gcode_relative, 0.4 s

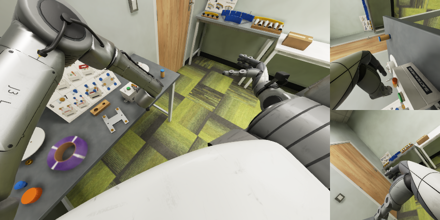R 379 -478 326, 94 30 -17, 31 -95 6, 104, tips 9 -10 133, 25 112 135, 7 113 135, -11 113 131. L 666 -87 110, 78 45 -42, -50 87 0, 19, tips 14 -26 135, 16 -75 136, 7 -47 80, -11 -43 72. Base. Head -25 57. Camera 119 -33 614, 50 -23 -84, -42 -91 0

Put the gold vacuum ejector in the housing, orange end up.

T1 G91 G1 X-0.3 Y-0.2 Z0.0
T2 G91 G1 X2.2 Y1.0 Z-3.1 A0.1 B0.0 C-0.3 S19.2
